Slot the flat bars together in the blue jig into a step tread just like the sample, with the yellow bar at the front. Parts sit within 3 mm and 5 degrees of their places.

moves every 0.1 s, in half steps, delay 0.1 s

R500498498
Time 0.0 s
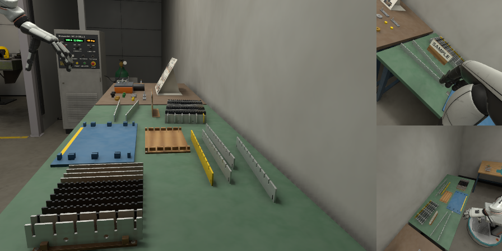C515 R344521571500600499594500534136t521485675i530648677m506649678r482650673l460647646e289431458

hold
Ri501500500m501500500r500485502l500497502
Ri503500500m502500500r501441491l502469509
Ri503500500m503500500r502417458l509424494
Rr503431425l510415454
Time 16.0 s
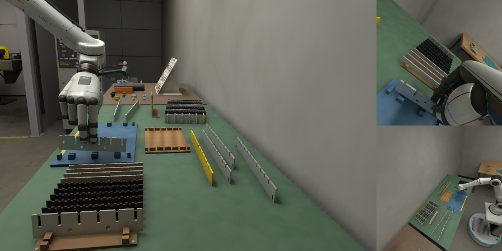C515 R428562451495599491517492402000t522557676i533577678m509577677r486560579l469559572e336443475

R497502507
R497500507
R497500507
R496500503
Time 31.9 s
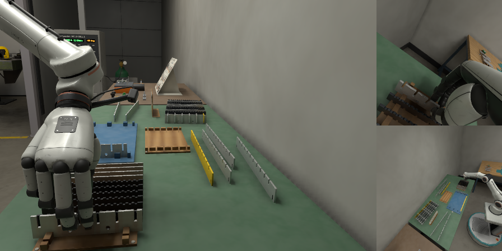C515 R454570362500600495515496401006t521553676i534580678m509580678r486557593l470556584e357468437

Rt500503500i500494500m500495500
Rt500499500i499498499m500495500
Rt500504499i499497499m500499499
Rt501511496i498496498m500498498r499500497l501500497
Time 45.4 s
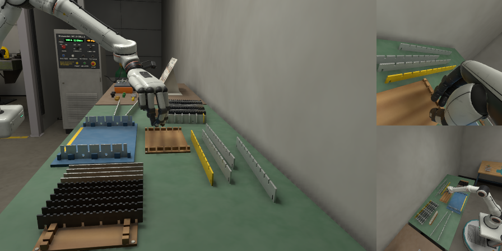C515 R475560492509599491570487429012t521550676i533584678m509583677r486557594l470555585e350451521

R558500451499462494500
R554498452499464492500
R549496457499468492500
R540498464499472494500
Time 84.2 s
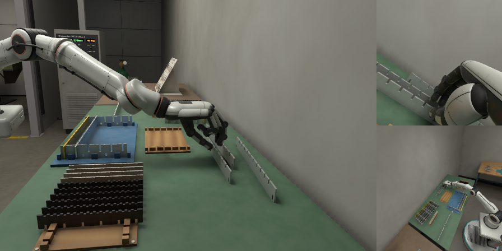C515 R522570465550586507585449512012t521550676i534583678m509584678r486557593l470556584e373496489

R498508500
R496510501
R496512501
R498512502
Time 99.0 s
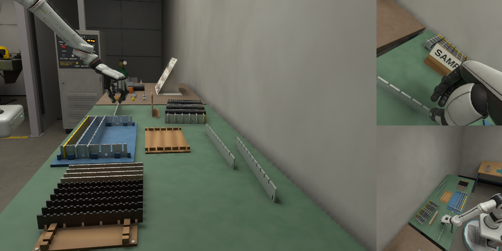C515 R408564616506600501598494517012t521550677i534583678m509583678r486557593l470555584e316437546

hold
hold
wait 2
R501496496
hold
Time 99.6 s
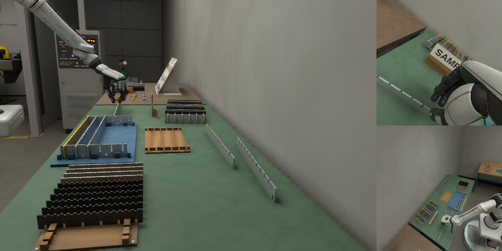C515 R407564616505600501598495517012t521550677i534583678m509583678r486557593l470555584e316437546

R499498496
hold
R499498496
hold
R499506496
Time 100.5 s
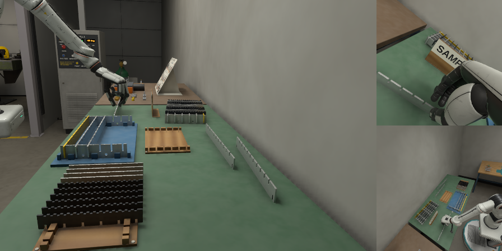C515 R408569615504600500598496517012t521550677i534583678m509583678r486557593l470555584e318438547

R500518498
R500514498
R497510496
R497504496t500505500i500495500m500495500
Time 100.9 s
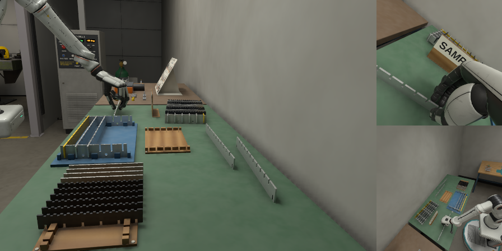C515 R408573615504600500598496517012t521550677i534583678m509583678r486557593l470555584e320439549

R500500498
R500500498t500505500i500494500m500494500
Rt500504500i500494500m500494500
Rt500502499i500498499m500498499
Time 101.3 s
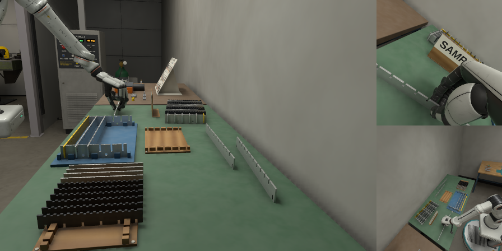C515 R408574615505600501598495517002t522554677i534578678m509578678r486557593l470555584e321440550

Rt501509497i499497498m500497498r500500497l500500498
Rt502516494i498495497m499495496r500500496l501500496
Rt502517494i498493497m499493496r500500496
Ri498492497m499492496r500500496l501501496
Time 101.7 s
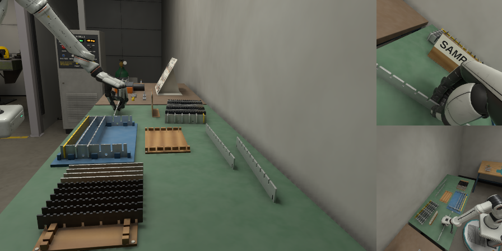C515 R408574615505600500598495517000t522556676i534577678m509577678r486557590l470556581e321440550

Rr500500496l501501496
Rr500501496
R500490498r499501496l500501497
R500480498r499501496l500501497
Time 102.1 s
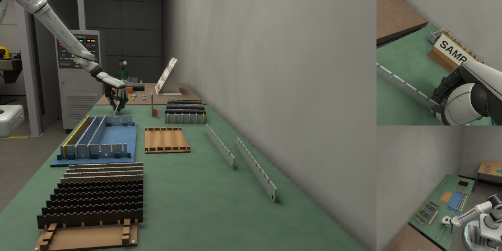C515 R408574615504600500598496517000t522556676i534577678m509577678r487558585l471557577e321440550

R493462493
R483446483502500498500r500501497l500501497
R468438469
R453442453502502498500
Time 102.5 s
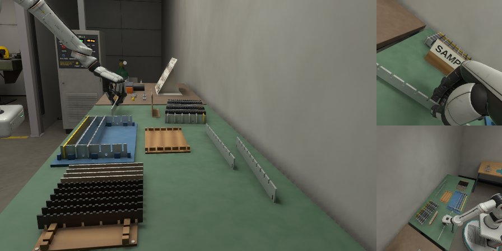C515 R406565613506600501598494517000t522556676i534577678m509577678r486558581l470558573e316437546

R448452448r499502499l500501499
R453464453500502500500
R465474464500502500500
R477484476
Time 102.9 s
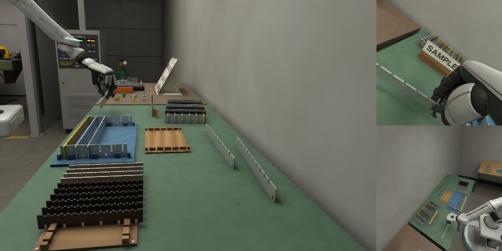C515 R396556604508600502598492515000t522556676i534577678m509576678r485560580l469559572e304432533

R487492486
hold
hold
hold
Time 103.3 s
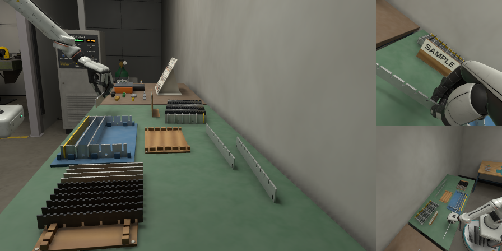C515 R393554601508600502599492515000t522556676i534577678m509576678r485560580l469559572e300431529

hold
B500498500
B500492500
B500482500
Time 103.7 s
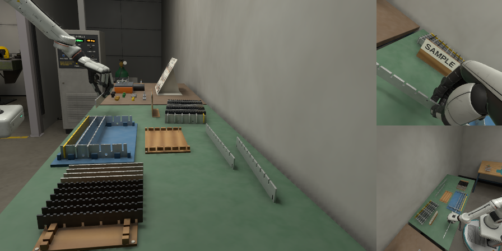C515 R394554601507600502599492515000t522556676i534577678m509576678r485560580l469559572e300431529

B499473500
B499464500
R499498496502500500500 B499457500
R500498498t501515494r500501499 B500450500
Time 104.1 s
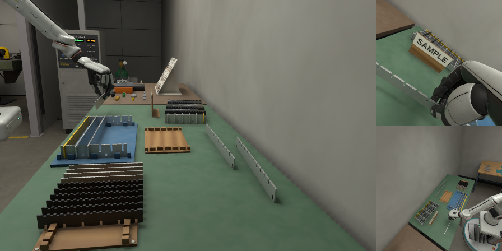C515 R398554589508600502599492515000t522556676i534577678m509576678r485560580l469559572e304431518

B500443500
B499439500
B499434500
B499432500
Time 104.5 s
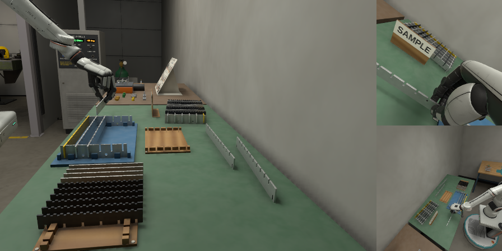C515 R406554565508600502599492515000t521556676i533577678m509576677r486561579l469559572e311431496

B499431500
B499431500
B499432500
B499434500
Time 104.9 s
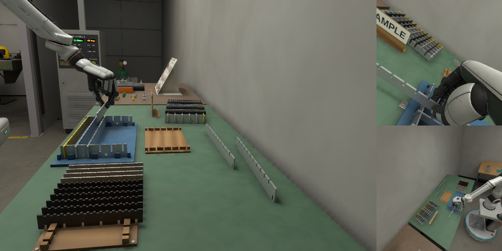C515 R416554537508600502599492515000t521556676i533577678m509576677r486561579l469559572e321431468

B499437500
B499442500
B499449500
B499456500
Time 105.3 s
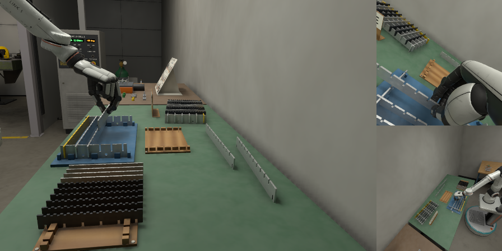C515 R424554512507600502599492515000t521556676i533577678m509576677r486561579l469559572e330431442

R498498500 B500464500
B500472500
B500480500
B500490500
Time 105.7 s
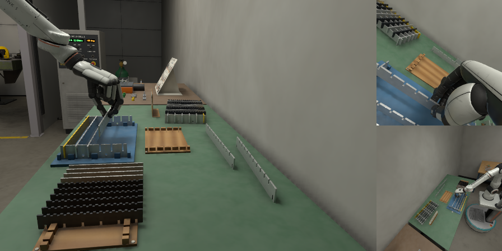C515 R429554498507600503599492515000t521556676i533577678m509576677r486561579l469559572e335431427

hold
hold
hold
hold
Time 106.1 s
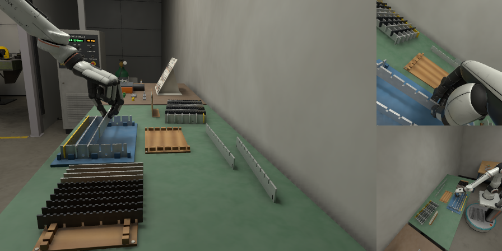C515 R429554497508600502599492515000t521556676i533577678m509576677r486561579l469559572e336431424

hold
R499504496
R501510492
R501512492
R501508494
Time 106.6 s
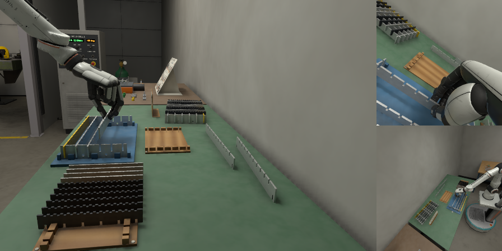C515 R429556496508600502599492515000t521556676i533577678m509576677r486561579l469559572e336431425

hold
R499500496
Rt500515495
R500498498500500502500
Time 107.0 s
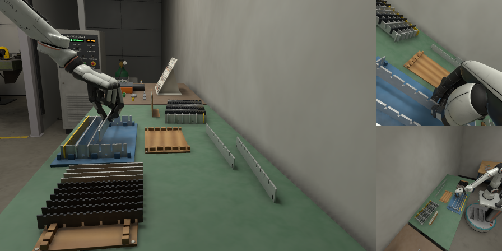C515 R430557495508600502599492515000t521556676i533577678m509576677r486561579l469559572e337431425

hold
hold
hold
R502500498
R503502495
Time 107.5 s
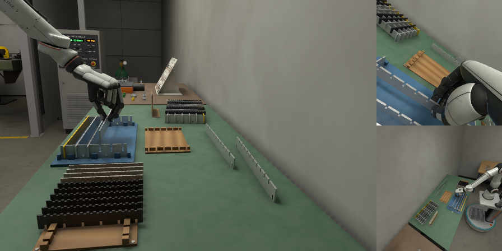C515 R430557495507600502599493515000t521556676i533576678m509576677r486561579l469559572e337431425

R503506495
R500508498
R498510498
R498508498
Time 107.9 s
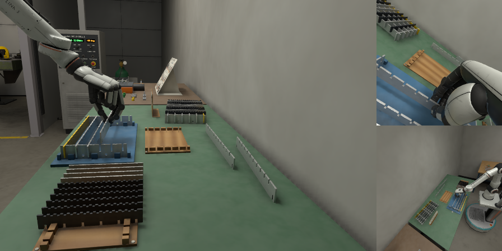C515 R430559495506600502599493515000t521556676i533576678m509576677r486561579l469559572e338432426

R495504497
R493500497
R491500495
R491500495
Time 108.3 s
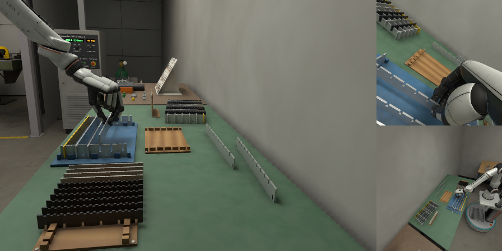C515 R429560495507600502599493515000t521556676i533576678m509576677r486561579l469559572e338432426

R491502497
R493502497
R496502499
R498502498
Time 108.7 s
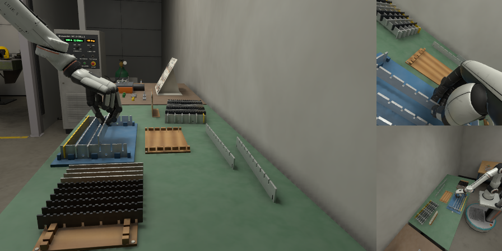C515 R428561495507600502599493515000t521556676i533576678m509577678r486561579l469559572e338432426

R502504500
R506502499
R508500499
R506502499
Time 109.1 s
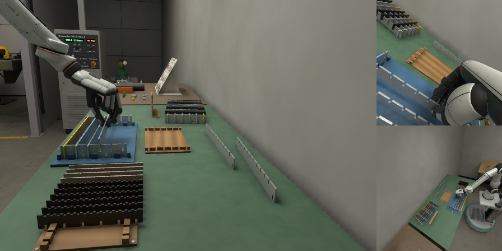C515 R428562495507600502599493515000t521556676i533576678m509577678r486561579l469559572e339432427

hold
R498502498
hold
hold
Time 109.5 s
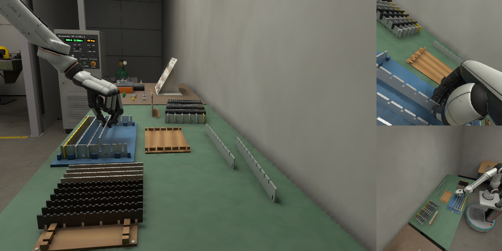C515 R429563495506600502599493515000t521556676i533576678m509576678r486561579l469559572e339432428

hold
R498500498500500498500
R496506499501500496500
R496510499501500496500t502515495
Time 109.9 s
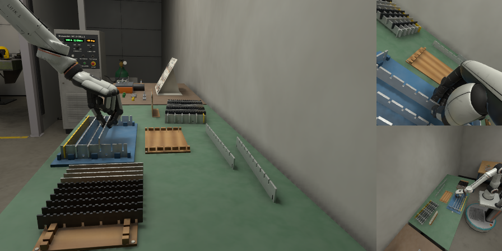C515 R429563495508600502599492515000t521556676i533576678m509576678r486561579l469559572e339432428

R498510498
R500508498
R500508498
R498504500
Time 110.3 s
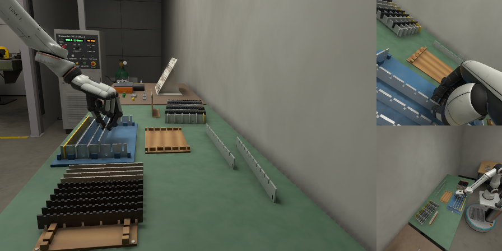C515 R428565495509600502598491515000t521556676i533576678m509576678r486561579l469559572e340432429

R498502502
R498502502
R498502502
R500500500
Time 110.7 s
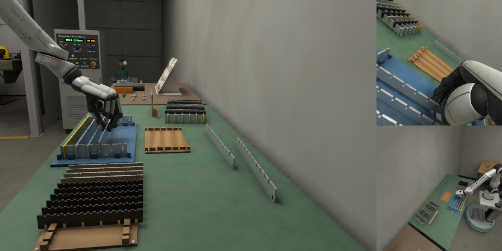C515 R428567496509600502598491515000t521556676i533576678m509576678r486561579l469559572e341432430

R500502498
R499502494
R499502494
R499506496
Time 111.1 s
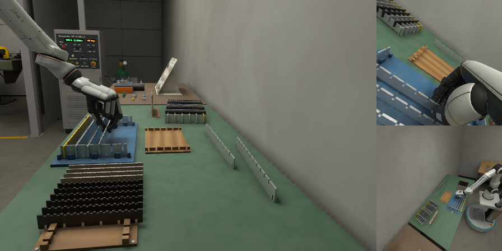C515 R428567496509600502598491515000t521556676i533576678m509576678r486561579l469559572e342433430

R500510498
R500508500
R500504498
R500500498
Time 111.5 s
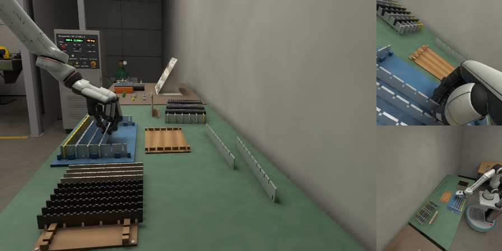C515 R428569496509600502598491515000t521556676i533576678m509576677r486561579l469559572e343433432

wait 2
R500500498t501508498i499496499m500495498
R500502498t500501500i500499500m500499500
Rt500499500i500501500m500501500
Rt500499500i500502500m500502500
Rt500498500i500502500m500502500
Rt500498500i500503500m500503500
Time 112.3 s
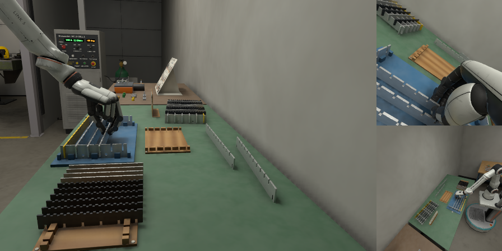C515 R428570496509600503598491515002t521554676i534578678m509578678r486561579l469559572e343433432

Rt500497500m500503500
Rt500496500i500502500
Rt500496500
R498496498
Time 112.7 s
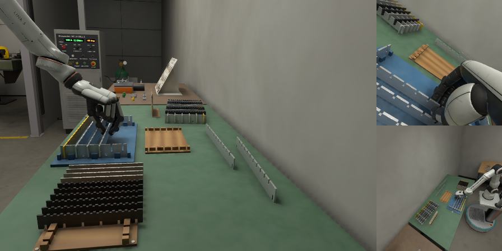C515 R428570496509600502598491515006t521553676i534581678m509581678r486561579l469559572e343433432

R498488498t500496500r501500500l499500500
R498474498t500495501
R503458495
R513450492t500500501i500501500m500501500r499499502l502498503
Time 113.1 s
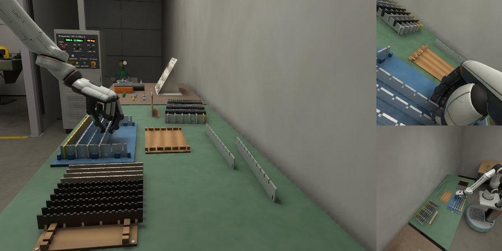C515 R428567496509600503598491515010t521550676i534581678m509581678r486561579l468559572e342433431

R537458481r500495505l501499504
R564472472i500502500m500501500r499497508l502497508
R585488465500502500500m500501500r500499505l501499505
R596494459r500500504
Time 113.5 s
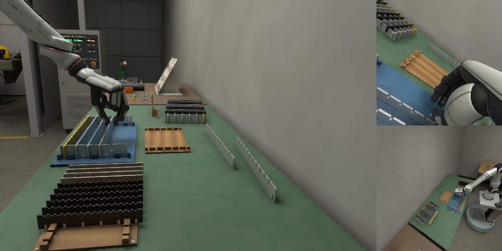C515 R436559492509600503598491515011t521550677i534582678m509582678r486557585l469557577e340432427

R600498456500502500500r500500503l500500502
R599498454500504500500l500500502
R601498454r500500503l500500502
R602498456500504498500r500500503l501500502
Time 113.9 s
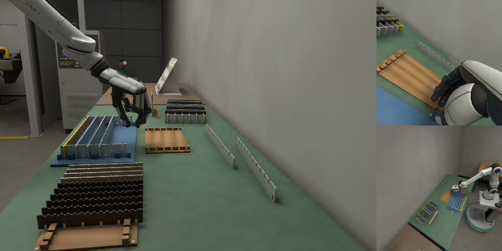C515 R457559484507600502599493514012t521550677i534583678m509583678r486557590l469556581e350434430

R600498456r500500503l501500502
R602496456r500500502
R602496456500502498500l500499502
R601496454498504498500r500500501
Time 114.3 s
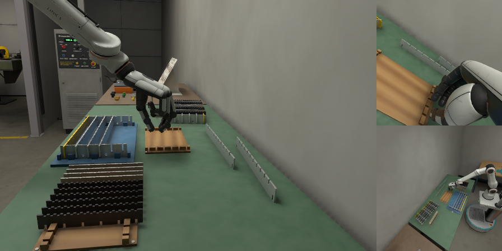C515 R478560474506600502599493512012t521550677i534583678m509583678r486557593l470556583e363439431

R601498454
R602498456499504496500
R601498454
R599498454500502498500
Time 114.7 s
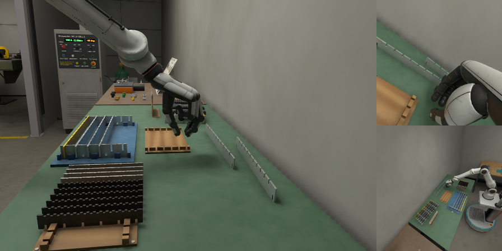C515 R500560465506600501599494510012t521550677i534583678m509583678r486557594l469555585e378446431

R599498454500504498500
R600500456
R600500458
R598502458500502498500
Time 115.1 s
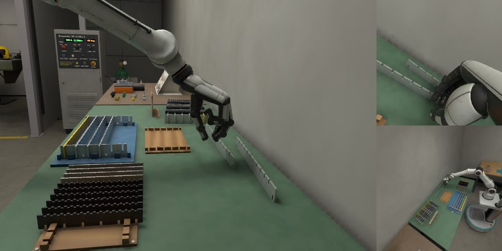C515 R522560455505600501600495509012t521550677i534583678m509583678r486557594l469555585e392458429

R593502461500504498500
R581504465
R570504469
R557508476
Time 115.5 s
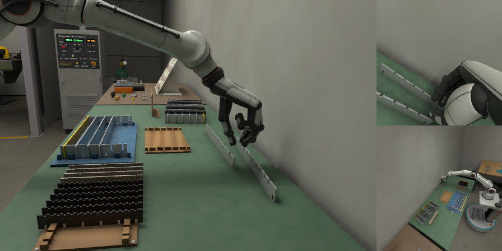C515 R542561447504600501600496507012t521550677i534583678m509583678r486557594l469555585e406475427

R536512485499502496500
R519514493
R508508497
hold
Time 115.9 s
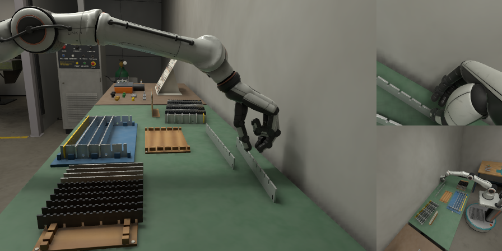C515 R551564443505600500600495506012t521550677i534583678m509583678r486557594l469555585e412489425

hold
hold
hold
hold
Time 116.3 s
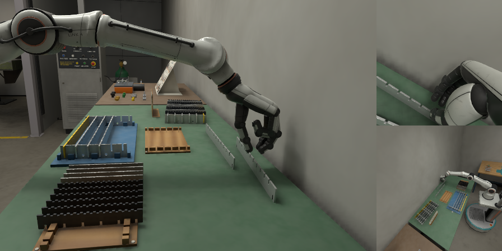C515 R551564443506600500600494506012t521550677i534583678m509583678r486557594l469555585e412489425

R498496502
hold
hold
hold
R494516499
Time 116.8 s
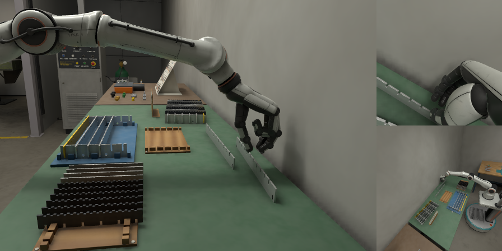C515 R551564443506600500600494506012t521550677i534583678m509583678r486557594l469555585e412489425

R491532497500500502500
R493534497
R498524498
R496520501
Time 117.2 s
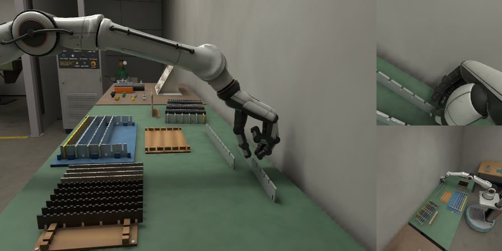C515 R551569443505600500600495506012t521550677i534583678m509583678r486557594l469555585e413490425

R496516501
R498510500
R500506498t500503500i500498500m500497500
Rt500505500i500496500m500495500
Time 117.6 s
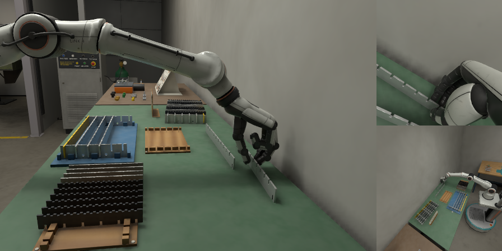C515 R550573443505600500600495506012t521550677i534583678m509583678r486557594l469555585e413491425

R498500500i500495500m500495500
Rt500505500i500495500m500495500
Rt500504500i500495500m500495500
Rt500499500i500495500m500500499
